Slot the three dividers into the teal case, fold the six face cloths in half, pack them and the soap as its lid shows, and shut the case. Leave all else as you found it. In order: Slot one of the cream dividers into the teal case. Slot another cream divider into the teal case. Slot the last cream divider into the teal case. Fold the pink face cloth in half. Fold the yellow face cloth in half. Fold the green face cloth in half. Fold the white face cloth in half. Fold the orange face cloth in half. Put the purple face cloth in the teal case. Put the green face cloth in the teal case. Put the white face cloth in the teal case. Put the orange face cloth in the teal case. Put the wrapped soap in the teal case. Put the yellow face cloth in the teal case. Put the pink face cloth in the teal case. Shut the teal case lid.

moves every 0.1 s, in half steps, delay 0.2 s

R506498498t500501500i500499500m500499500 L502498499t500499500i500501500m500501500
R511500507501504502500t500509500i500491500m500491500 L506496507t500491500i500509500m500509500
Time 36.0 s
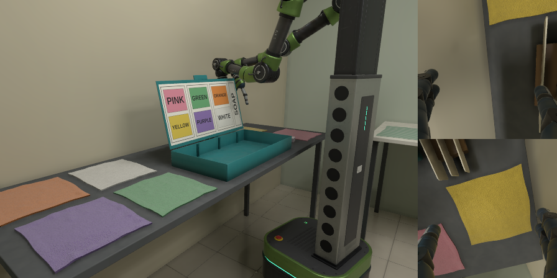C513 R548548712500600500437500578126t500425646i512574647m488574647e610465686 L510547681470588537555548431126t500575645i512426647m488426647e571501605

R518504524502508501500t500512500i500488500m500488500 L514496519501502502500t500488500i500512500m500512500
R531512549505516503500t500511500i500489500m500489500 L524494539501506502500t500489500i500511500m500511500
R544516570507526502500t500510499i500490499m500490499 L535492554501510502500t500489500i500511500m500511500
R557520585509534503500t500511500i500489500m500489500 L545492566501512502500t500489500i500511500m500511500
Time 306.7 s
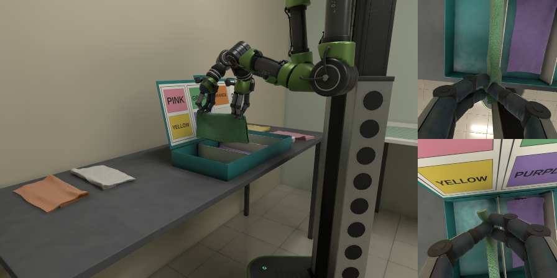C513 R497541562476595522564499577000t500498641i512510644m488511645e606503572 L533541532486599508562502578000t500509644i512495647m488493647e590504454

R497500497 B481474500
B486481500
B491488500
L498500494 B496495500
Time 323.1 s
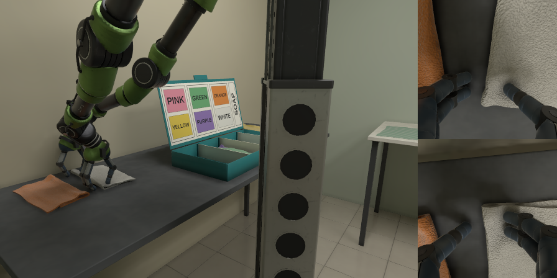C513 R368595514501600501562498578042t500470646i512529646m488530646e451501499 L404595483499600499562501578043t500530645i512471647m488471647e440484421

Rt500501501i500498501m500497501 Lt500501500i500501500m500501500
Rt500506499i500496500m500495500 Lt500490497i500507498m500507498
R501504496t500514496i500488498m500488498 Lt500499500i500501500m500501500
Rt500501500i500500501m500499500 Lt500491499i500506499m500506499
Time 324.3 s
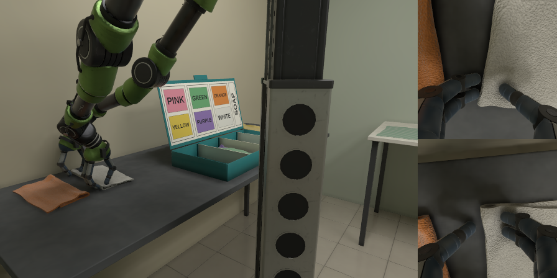C513 R368595514501600502562498578033t500476646i512526647m488527647e451501499 L404595483499600499562501578025t500524644i512482645m488482645e440484421

Rt500506498i500495499m500494499 Lt500490497i500506498m500507498
Rt500511496i500489497m500488497 Lt500481494i500513496m500513496
Rt500499500i500496500m500501500 Lt500477491i500515494m500516494
Rt500503499i500495499m500495499 Lt500486495i500511497m500510497
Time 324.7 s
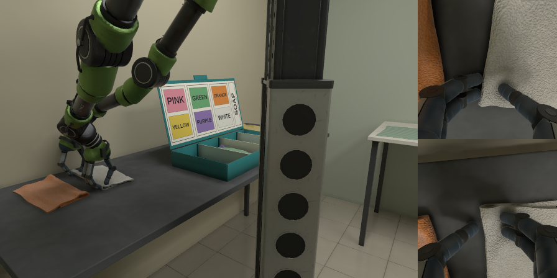C513 R368595514501600502562498578024t500483644i512524646m488525646e451501499 L404595483499600499562501578011t500517642i512488644m488489644e440484421

Rt500510496i500489497m500489497 Lt500496500i500506499m500504500
Rt500520491i500482495m500481495 Lt500500502i500501501m500500501
Ri500483495m500482495 Lt500502502i500500501m500499501
Rt500513494i500483495m500484495 Lt500503502i500499501m500499501
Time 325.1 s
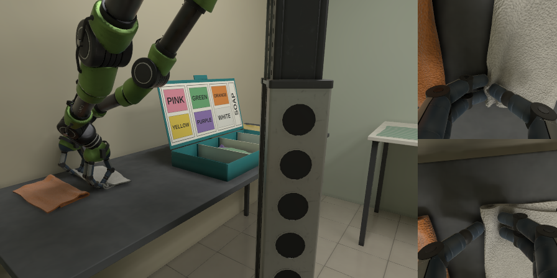C513 R368595514501600502562498578007t500494640i512518644m488518644e451501499 L404595482499600498562502578001t500510641i512492644m488493643e440484421

Rt500506499i500489497m500490498 Lt500505503i500496501m500495502
Rt500501501i500493499m500495499 Lt500508504i500492502m500492503
Rt500498503i500496500m500497500 L503500497t500508504i500491502m500491502
Rt500496503i500497500m500498500 Lt500509504i500493501
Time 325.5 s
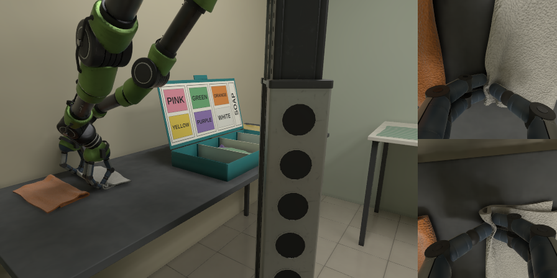C513 R368595514501600502562498578000t500497639i512514644m488514644e451501499 L404595482499600498562502578004t500511642i512490645m488490645e440484421

Rt500495503i500499500m500500501 Lt500511504
Rt500496502 Lt500509504i500501500m500501500
Rt500494502i500500501m500501501 Lt500507503i500501500m500501500
Rt500492503m500502502 Lt500501501i500504499m500504499
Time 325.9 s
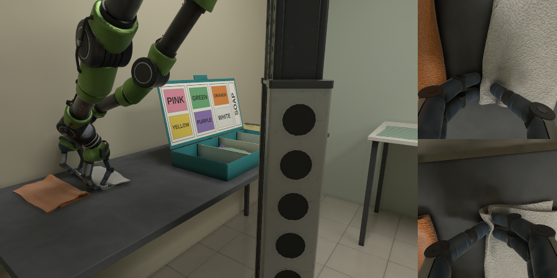C513 R368595514501600502562498578005t500492643i512515645m488514645e451501499 L404595482499600499562502578013t500512643i512482647m488483647e440484421

Rt500492503i500501502 Lt500496499i500507498m500507498
Rt500498501i500502501m500502501 Lt500490496i500512496m500512496
Rt500507497i500497499m500498499 Lt500486493i500515494m500514494
Rt500514494i500492497m500493497 Lt500488495i500511496m500510496
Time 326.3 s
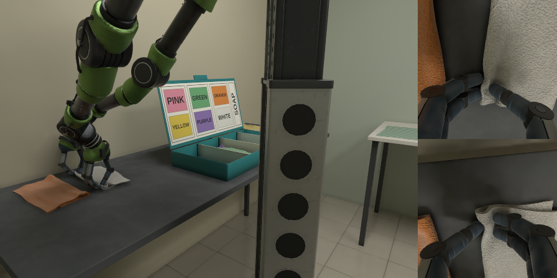C513 R368595514501600501562498578013t500485645i512515646m488514646e451501499 L404595482499600499562502578003t500509642i512488645m488489645e441484421

Rt500515494i500490497m500491497 Lt500493498i500506498m500506498
Rt500517491i500485495m500486495 Lt500486493i500512495m500512495
Rt500519488i500481492m500481492 Lt500480489i500518492m500518492
Rt500520488i500480492m500481492 Lt500479487i500518491m500518491
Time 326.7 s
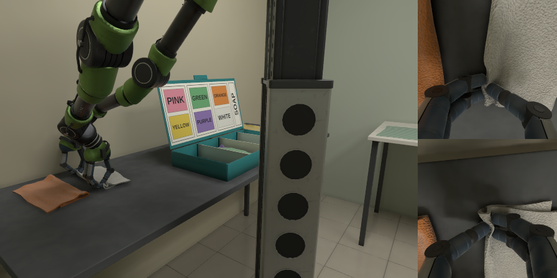C513 R368595514501600501562498578000t500495641i512513645m488512644e451501499 L404595483499600499562502578000t500507642i512491644m488491644e441484421

hold
Ri500481492m500481492
Lt500479488
hold
Ri500480491
R501500496 L501498498e507510494
R501494496 L501492498e516528483
R501484496 L499484498e527546471
R501474496 L501474498e535554464
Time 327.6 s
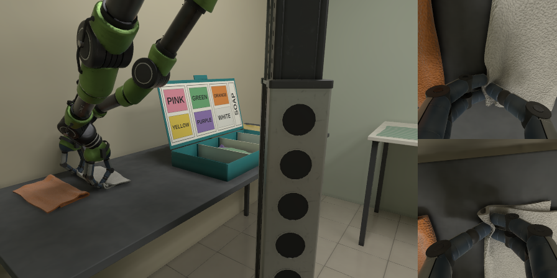C513 R368595514501600501562498578000t500496641i512512644m488511644e451501499 L404595483499600498562502578000t500506641i512491644m488492644e441486420

R503464495m500481491 L503466497
R505460496t500520488 L505460496
R506454498 L507454496
R508448498 L508446498
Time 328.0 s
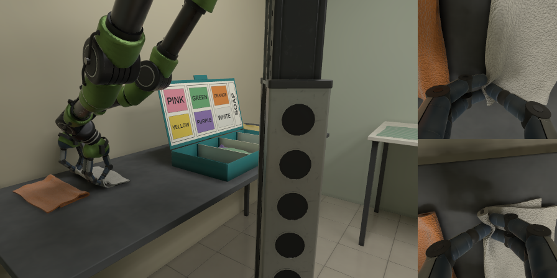C513 R368590513501600501562499578000t500496641i512511644m488510644e455504497 L404590483499600498562502578000t500506641i512491644m488492644e448496414

R510442497502500501500 L510442497501500502500
R514440498503500503500 L514440498
R518442497506500505500 L518442497502500501500
R520442498506500505500 L520442496503500503500
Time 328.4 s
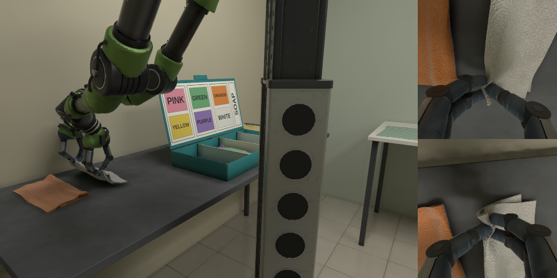C513 R369581514500600502562499578000t500496641i512511644m488510644e460507495 L405581483498600499562502578000t500506641i512491644m488492644e453502409

R522442496506502507500 L522444496
R525442493504502507500 L525444493503500503500
R527444492506500507500 L527444492503502503500
R528446488506500507500 L528446488503502503500
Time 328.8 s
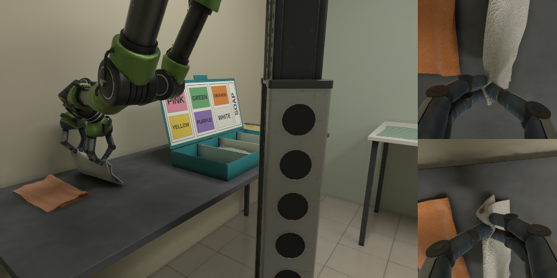C513 R373571513496600505563498578000t500496641i512511644m488510644e467511493 L408571482496600500562502578000t500506641i512491644m488492644e458506405

R530446483507500508500 L530446483503500503500
R534446473507500508500 L534446475503500503500
R540446465507500510500 L540448465503500503500
R542450458509502508500 L542450458503500503500
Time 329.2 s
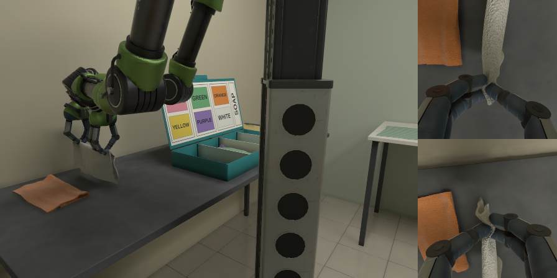C513 R377562511491599509563499578000t500496641i512511644m488510644e474514489 L413562480494600503563502578000t500506641i512491644m488492644e463510400

R545456453507502508500 L545456453503500503500
R545460449507500508500 L547460453503502503500
R547464448507500508500 L548464450503502503500
R549468446506500507500 L549468448501502504500
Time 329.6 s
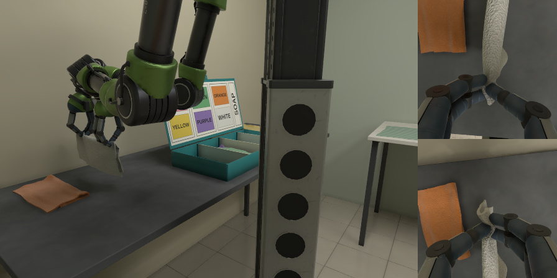C513 R384554504486598513563499577000t500496641i512511644m488510644e484518484 L421554473492600505563501578000t500506641i512491644m488492644e470514393

R548470444506500507500 L549472446501500504500
R548474442506500507500 L548474444501500504500
R548476442506500507500 L548478442503500503500
R547480440504500507500 L549480442
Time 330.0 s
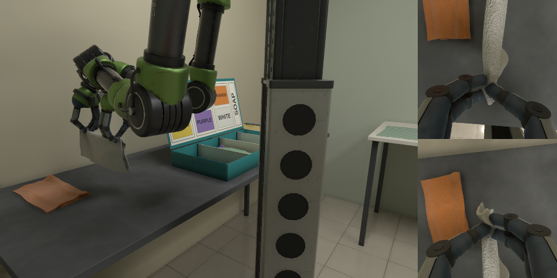C513 R392548494481597517563498577000t500496641i512511644m488510644e495520480 L429549464489599506563502578000t500506641i512491644m488492644e478518384

R547482440504502507500 L549482442502500501500
R548484438504502505500 L549484442501500502500
R544488445504500505500 L542488446501500502500
R535492456503500503500 L535492456501500502500
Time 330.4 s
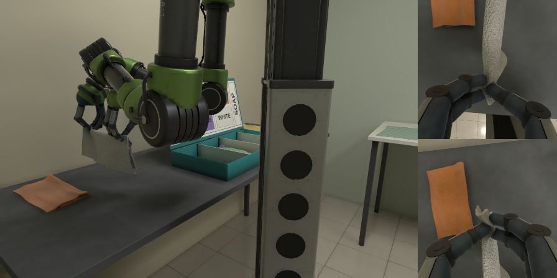C513 R400545484478595520564499577000t500496641i512511644m488510644e505520478 L437545454488599508563502578000t500506641i512491644m488492644e486520375

R523496472503500503500 L523494470
R512496484
L505498494
hold
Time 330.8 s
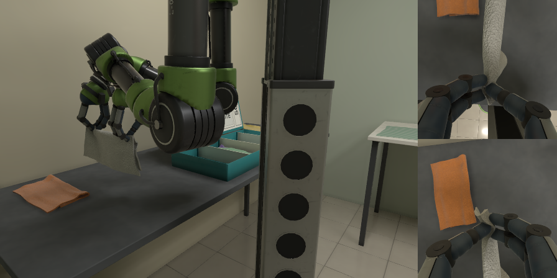C513 R405544478476595522564498577000t500496641i512511644m488510644e511520478 L441544448487599508563502578000t500506641i512491644m488492644e491520370

hold
hold
R502498499
hold
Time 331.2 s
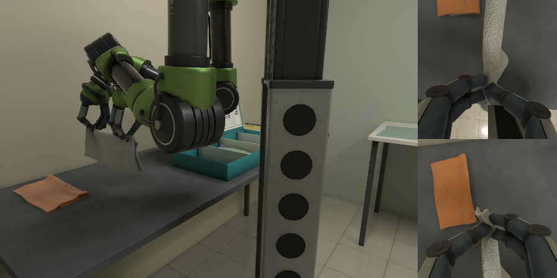C513 R405544478476595522564498577000t500496641i512511644m488510644e511520478 L441544448487599508563502578000t500506641i512491644m488492644e491520370

L502500499
hold
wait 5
B498498500
B492492500
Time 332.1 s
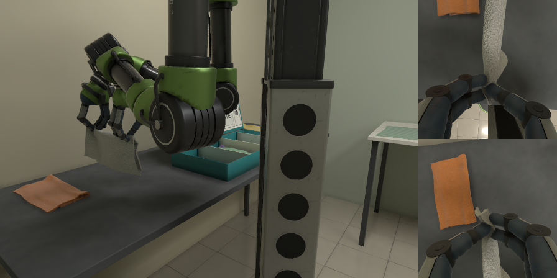C513 R405544478476595522564498577000t500496641i512511644m488510644e511520478 L441544448487599508563502578000t500506641i512491644m488492644e491520370

B483483501
L507498504501500502500 B474474501
B466467501
B460461501
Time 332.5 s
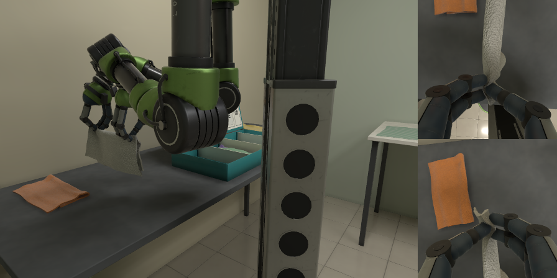C513 R409544481476595522564498577000t500496641i512511644m488510644e518520483 L446545451488599508563501578000t500506641i512491644m488492644e498520375

B456456501
B454454501
B454455502
B455457502
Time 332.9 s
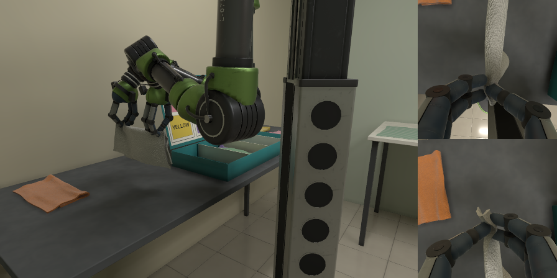C513 R430544497476595522564498577000t500496641i512511644m488510644e538520499 L466544467486599508563502578000t500506641i512491644m488492644e519520391

B459460501
B464464501
B471471501
B479480501
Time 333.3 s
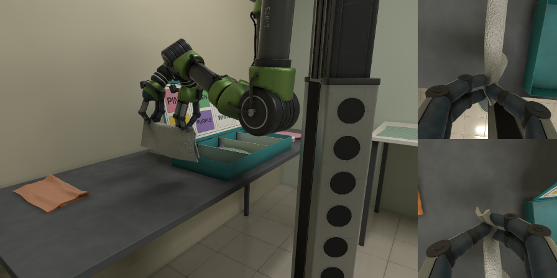C513 R450544513476595522563499577000t500496641i512511644m488510644e557520515 L486544483486599508562502578000t500506641i512491644m488492644e538520406

B489489500
B496495500
B496494500
B492489500
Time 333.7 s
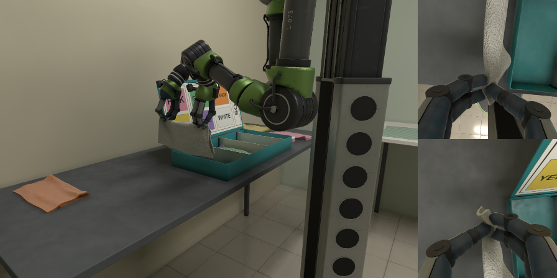C513 R458544520475594522563499577000t500496641i512511644m488510644e564520520 L495544490486599508562502578000t500506641i512491644m488492644e545520411

B487481500
B483474500
B478467500
B474461500
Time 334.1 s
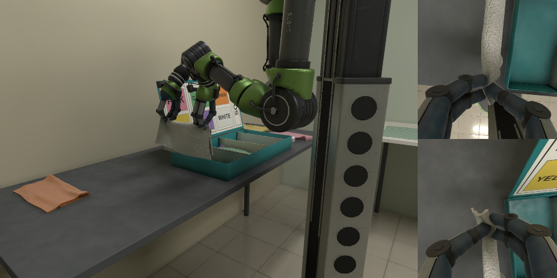C513 R461544523476595522563498577000t500496641i512511644m488510644e569520527 L498544493487599509562501578000t500506641i512491644m488492644e550520418

B471456501
B468452501
B465449500
B463445500
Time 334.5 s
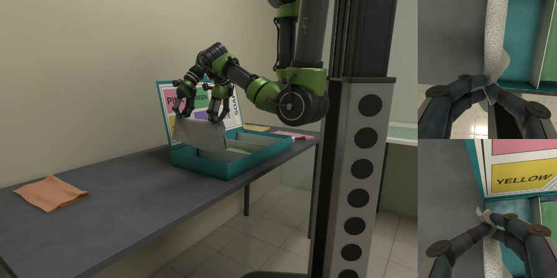C513 R475544540476595522563498577000t500496641i512511644m488510644e583520543 L512544510487599508562502578000t500506641i512491644m488492644e564520435

B462442500
B461440501
B460440501
B460440500
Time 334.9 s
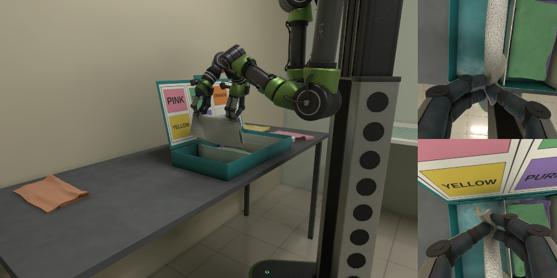C513 R493544562476595522563498577000t500496641i512511644m488510644e602520566 L530544532487599508562502578000t500506641i512491644m488492644e583520457

B460441500
B462443500
B463445500
B465448500
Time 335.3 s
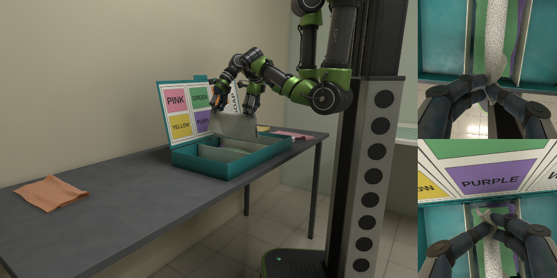C513 R512544586476595522563499578000t500496641i512511644m488510644e621520589 L549544556487599508562502578000t500506641i512491644m488492644e602520481

B468452501
B472457501
B475463500
B479468500
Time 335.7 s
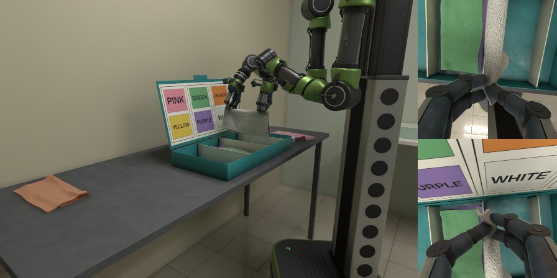C513 R529544606475595521563499578000t500496641i512511644m488510644e636520609 L566544576486599508562502578000t500506641i512491644m488492644e618520500

B483474500
B487481500
B491488500
hold
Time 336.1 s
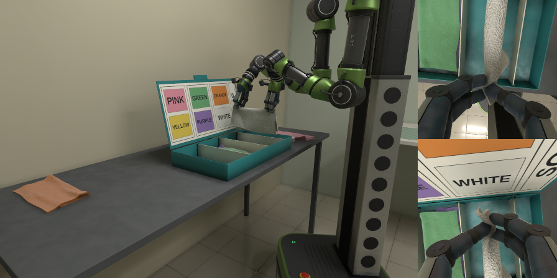C513 R539544618475595521563499578000t500496641i512511644m488510644e645520619 L576544588486599508562502578000t500506641i512491644m488492644e627520510

hold
hold
hold
hold
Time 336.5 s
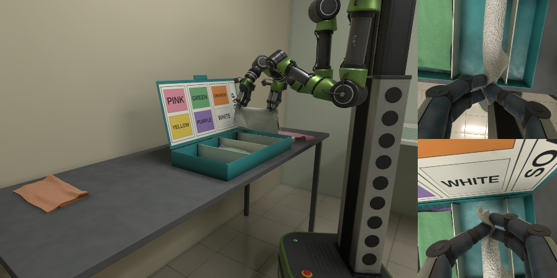C513 R540544619476595522563499578000t500496641i512511644m488510644e646520621 L577544590486599508562502579000t500506641i512491644m488492644e628520512

hold
hold
hold
hold
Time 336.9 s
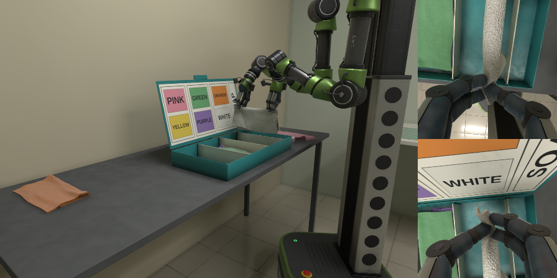C513 R540544619476595522563498578000t500496641i512511644m488510644e646520620 L577544590487599508562502579000t500506641i512491644m488492644e628520512

hold
hold
hold
hold
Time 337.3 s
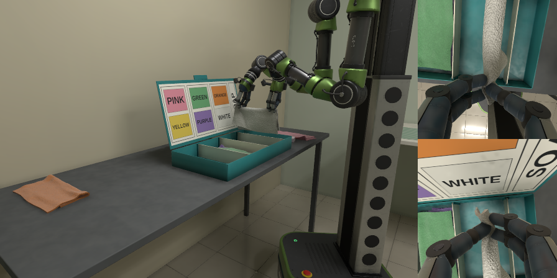C513 R540544619476595522563498578000t500496641i512511644m488510644e646520621 L577544590487599508562502579000t500506641i512491644m488492644e628520512

hold
hold
hold
hold
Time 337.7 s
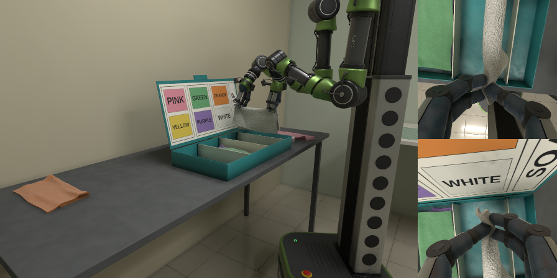C513 R540544619476595522563498578000t500496641i512511644m488510644e646520621 L577544590486599508562502579000t500506641i512491644m488492644e628520512

hold
hold
hold
R502500499 L502500499
